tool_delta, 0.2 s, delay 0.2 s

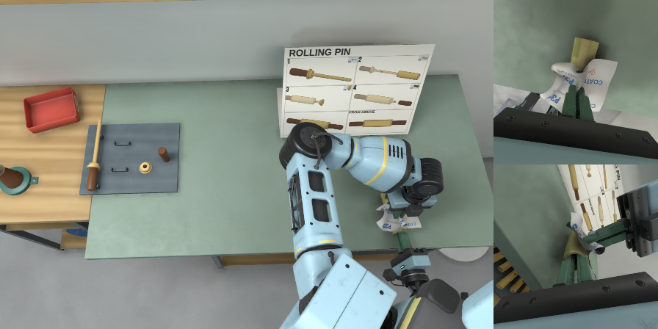R 440 1057 219, -8 18 98, 15 -97 19, 7. L 434 1031 260, 3 98 -18, 100 -1 8, 3. Base. Camera 1097, 0 93 37, 100 0 0

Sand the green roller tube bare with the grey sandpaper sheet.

R499500501501500501515 L488499504501499500503 B500500500
